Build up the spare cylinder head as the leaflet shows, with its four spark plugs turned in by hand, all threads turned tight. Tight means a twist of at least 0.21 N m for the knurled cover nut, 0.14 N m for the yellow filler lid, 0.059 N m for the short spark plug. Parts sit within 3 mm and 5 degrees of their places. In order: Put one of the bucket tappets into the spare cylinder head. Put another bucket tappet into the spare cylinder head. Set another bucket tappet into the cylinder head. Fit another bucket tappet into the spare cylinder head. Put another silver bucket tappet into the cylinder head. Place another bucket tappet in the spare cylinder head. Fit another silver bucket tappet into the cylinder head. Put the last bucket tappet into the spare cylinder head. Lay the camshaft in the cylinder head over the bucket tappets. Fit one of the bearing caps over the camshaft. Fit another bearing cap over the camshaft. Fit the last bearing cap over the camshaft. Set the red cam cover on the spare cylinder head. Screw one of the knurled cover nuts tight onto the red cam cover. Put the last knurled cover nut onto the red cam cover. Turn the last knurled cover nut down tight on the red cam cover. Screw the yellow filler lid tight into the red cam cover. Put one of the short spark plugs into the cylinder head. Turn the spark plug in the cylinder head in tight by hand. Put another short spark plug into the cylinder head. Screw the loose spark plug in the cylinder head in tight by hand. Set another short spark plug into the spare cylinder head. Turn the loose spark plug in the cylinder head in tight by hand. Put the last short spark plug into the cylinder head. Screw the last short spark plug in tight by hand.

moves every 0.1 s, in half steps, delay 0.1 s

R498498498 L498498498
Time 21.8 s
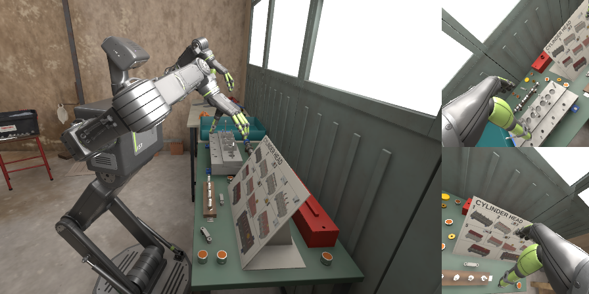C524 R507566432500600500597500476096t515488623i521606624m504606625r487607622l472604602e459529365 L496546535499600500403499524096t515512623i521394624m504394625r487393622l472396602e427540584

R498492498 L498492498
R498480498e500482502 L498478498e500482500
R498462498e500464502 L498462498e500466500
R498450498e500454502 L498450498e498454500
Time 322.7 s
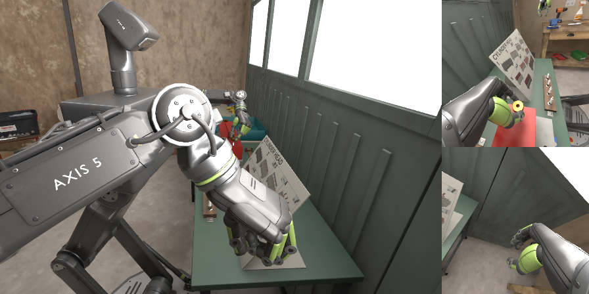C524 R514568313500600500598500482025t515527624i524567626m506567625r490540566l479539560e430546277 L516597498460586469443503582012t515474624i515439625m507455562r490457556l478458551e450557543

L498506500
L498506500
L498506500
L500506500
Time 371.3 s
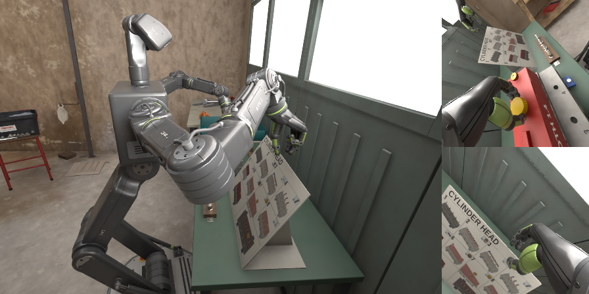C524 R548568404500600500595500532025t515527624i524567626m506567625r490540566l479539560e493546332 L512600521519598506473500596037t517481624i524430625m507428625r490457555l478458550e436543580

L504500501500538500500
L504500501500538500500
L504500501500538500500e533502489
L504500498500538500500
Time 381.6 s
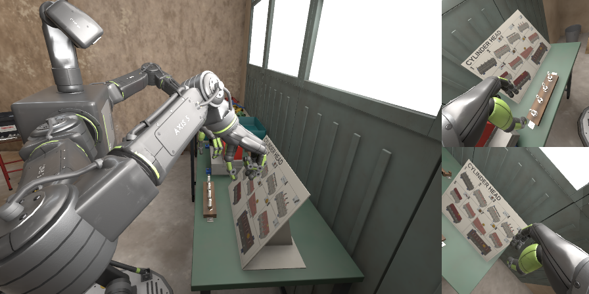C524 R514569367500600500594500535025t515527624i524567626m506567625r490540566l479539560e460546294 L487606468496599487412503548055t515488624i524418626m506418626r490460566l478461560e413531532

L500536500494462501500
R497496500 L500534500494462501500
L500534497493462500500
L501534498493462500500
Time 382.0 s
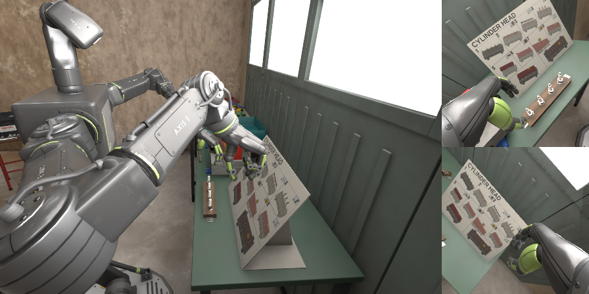C524 R514569367500600500594500535025t515527624i524567626m506567625r490540566l479539560e460546294 L487614468498598482402502521055t515488624i524418626m506418626r490460566l478461560e415538533

L500534500494464498500
L500536500494464498500
L500542497493464500500
L500548497494466498500
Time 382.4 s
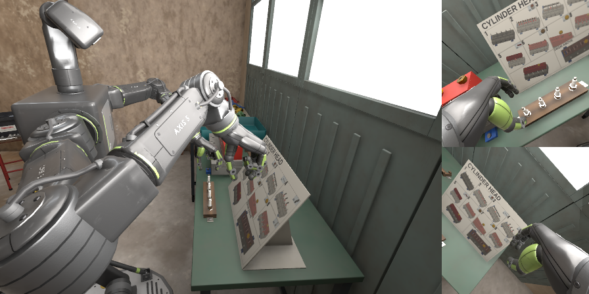C524 R514568367500600500594500535025t515527624i524567626m506567625r490540566l479539560e460546294 L488622467505597478400503494055t515488624i524418626m506418626r490460566l478461560e416550534

L498550499497474498500e517542488
L497546500498486499500e514530488
L497528500e504522495
L497510500500498500500e501510498
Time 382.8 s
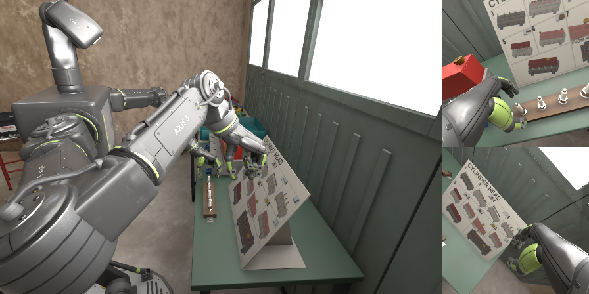C524 R514568367500600500594500535025t515527624i524567626m506567625r490540566l479539560e460546294 L488633467510597476403504475055t515488624i524418626m506418626r490460566l478461560e419559531

Le499502502
hold
hold
L496504499t500495500i500505500m500505500
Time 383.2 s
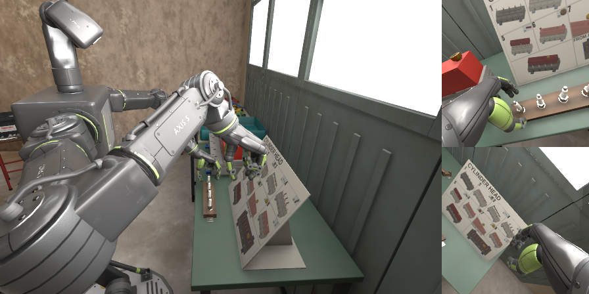C524 R514568367500600500594500535025t515527624i524567626m506567625r490540566l479539560e460546294 L488634466510597476404504474055t515488624i524418626m506418626r490460566l478461560e419561531

L494510498
L496518499t500495500i500505500m500505500
L497522500t500496500i500506500m500506500
L497514500t500496500i500505500m500506500
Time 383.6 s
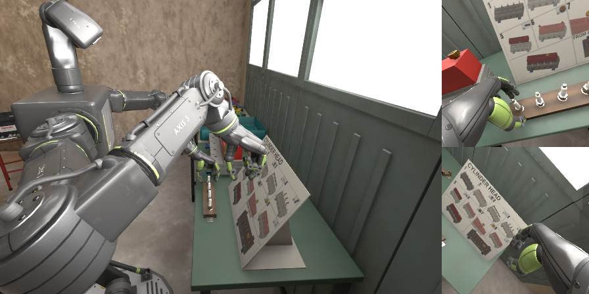C524 R514568367500600500594500535025t515527624i524567626m506567625r490540566l479539560e460546294 L488637466510597476404504474046t515484625i524423626m506423626r490460566l478461560e419563531

Lt500496500i500506500m500506500
Lt500496500i500506500m500506500
Lt500496500i500506500m500506500
Lt500495500i500506500m500506500
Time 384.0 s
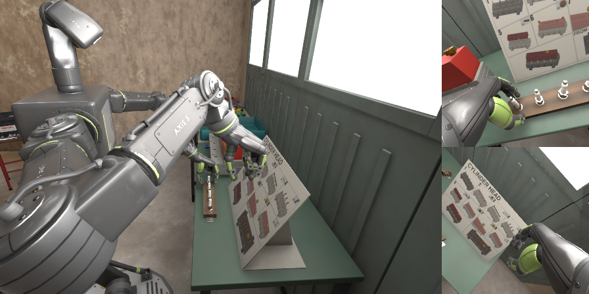C524 R514568367500600500594500535025t515527624i524567626m506567625r490540566l479539560e460546294 L487639466510597476404504474034t515479625i524430626m506430626r490460566l478461560e419564531

Lt500495500i500506500m500506500
Lt500495500i500506500m500506500
Lt500495500i500506500m500506500
L499496502t500495500i500506500m500506500
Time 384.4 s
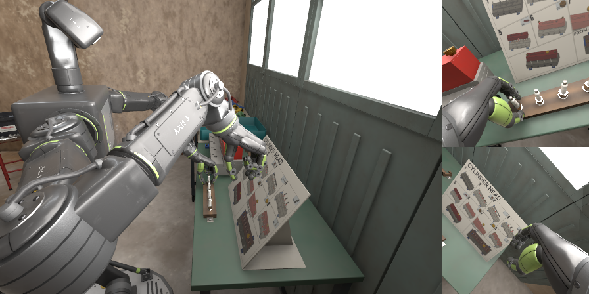C524 R514568367500600500594500535025t515527624i524567626m506567625r490540566l479539560e460546294 L487639466510597476404504474022t515474625i524437626m506437626r490460566l478461560e419564531

Lt500495500i500506500m500506500
Lt500494500i500506500m500506500
Lt500499500i500507500m500501499
Lt500496499i499502499m500503498
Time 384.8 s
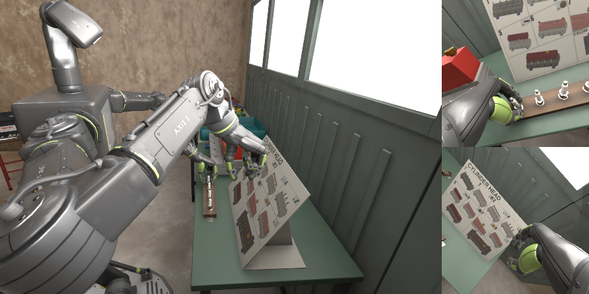C524 R514568367500600500594500535025t515527624i524567626m506567625r490540566l479539560e460546294 L488638466510597476404504474012t515470625i524443626m506442626r490460566l478461560e419564531

Lt500489497i498504498m500506497r500500498l501499499
Lt501483495i498505497m500508496r500500497l501500497
L497498500t501487496i499504498m500507497
Lr500500497l501500497
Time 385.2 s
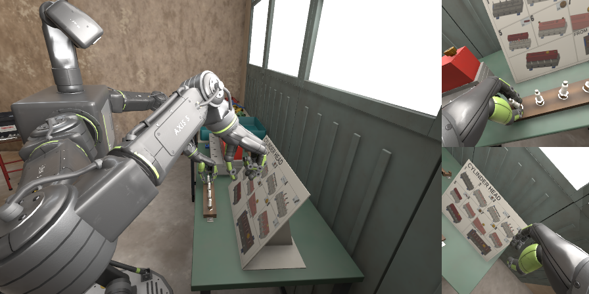C524 R514568367500600500594500535025t515527624i524567626m506567625r490540566l479539560e460546294 L488638466510597476404504474009t515468625i523446626m506443626r490460565l479461558e419564531

Lr500500497l501499497
L497494500
L497490500r500500497l500500498
L497482500r500500497l500500498
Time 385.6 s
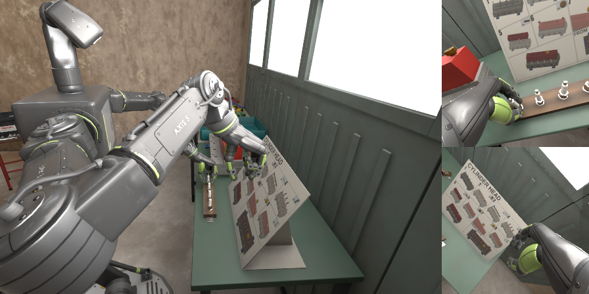C524 R514568367500600500594500535025t515527624i524567626m506567625r490540566l479539560e460546294 L488638466510597476404504474008t516468624i524445625m506443626r490460561l479460555e419564531

L497474500500498500500
L498458509500490500500e498474506
L500444520500480500500i499505498m499508496r500499498l500499498e497466508
L500442527498472499500t501487496i499506498m499509496e496470505
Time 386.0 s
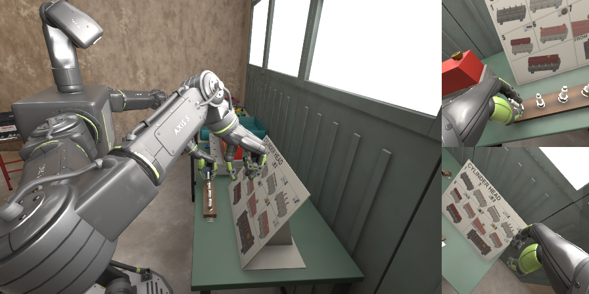C524 R514568367500600500594500535025t515527624i524567626m506567625r490540566l479539560e460546293 L488633467511597476404504471008t516468624i524445625m506443626r490460559l479460553e419561531

L500450530500466500500t500488496i499505498m499508496
L503452532500464500500t500489497i499504499m500507497r500499499l500499499
L503454532499464502500
L500454533499464502500r499499499
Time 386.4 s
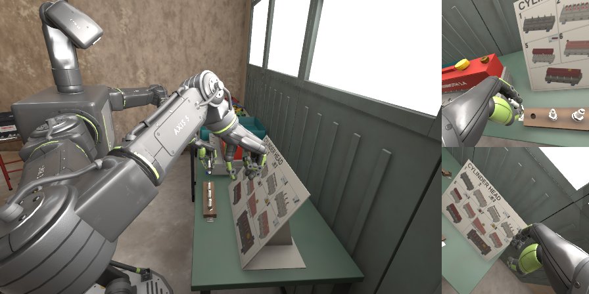C524 R514568367500600500594500535025t515527624i524567626m506567625r490540566l479539560e460546294 L488622473516596479414504449008t515468624i524446625m506443626r490459557l478459551e418555532

L500456533500464500500
L502464537500464500500
L505472544500462500500i499504498r500498499e508484496
L504482548500462500500e507490498
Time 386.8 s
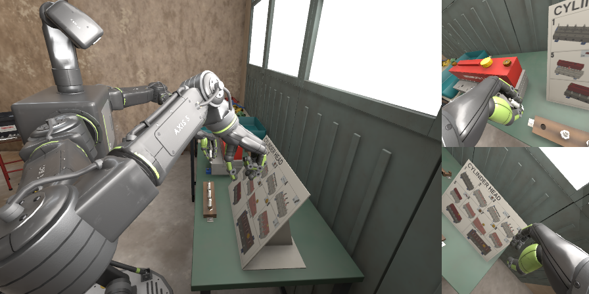C524 R514568367500600500594500535025t515527624i524567626m506567625r490540566l479539560e460546294 L489613481521596484431503427008t515468624i524446626m506443626r490459556l478458551e419552532

L504492551500464500500e504496498
L505498554500464500500e504500498
L505498554500464500500
L505498554500464500500
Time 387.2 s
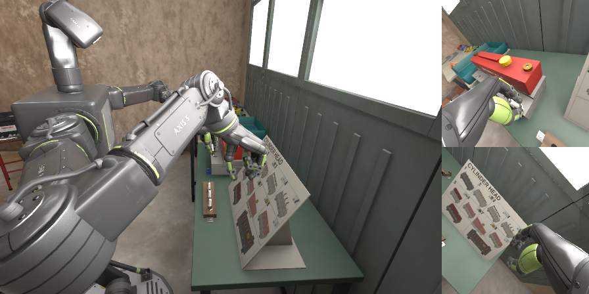C524 R514568367500600500594500535025t515527624i524567626m506567625r490540566l479539560e460546293 L491611492525596491455503411008t515468624i524446625m506443626r490457556l478458551e419551532

L505498554500464500500
L505506554502464501500
L504514551502466501500
L502528534500478500500
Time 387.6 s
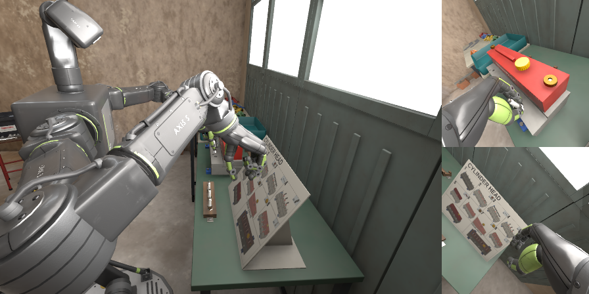C524 R514568367500600500594500535025t515527624i524567626m506567625r490540566l479539560e460546293 L493611504526597498481503402008t515468624i524446625m506443626r490457556l478458551e420552531

L500536517500490500500e505514496
L498526506500496500500e504504498
Le505502496
hold
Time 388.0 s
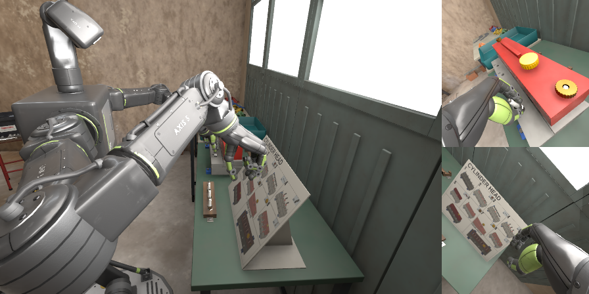C524 R514569367500600500594500535025t515527624i524567626m506567625r490540566l479539560e460546293 L493618509526597501492503400008t515468624i524446625m506443626r490457556l478458551e421555530

hold
L499498502
L500498503500500503500
L502500501500500507500
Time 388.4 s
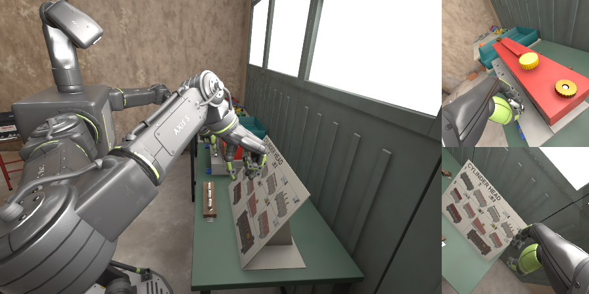C524 R514568367500600500594500535025t515527624i524567626m506567625r490540566l479539560e460546294 L493618509526597501492503400008t515468624i524446625m506443626r490457556l478458551e421555530

L502500501500500510500
L502500501500500510500
L502500501501500508500
L502500501501500508500
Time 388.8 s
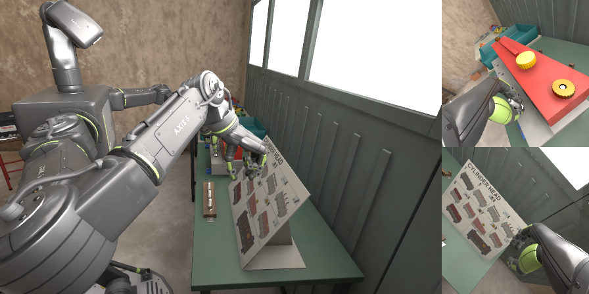C524 R514568367500600500594500535025t515527624i524567626m506567625r490540566l479539560e460546294 L494618509518598501492503400008t515468624i524446625m506443626r490457556l478458551e424555529

L500504503
L499506502
L497506500
L497506500
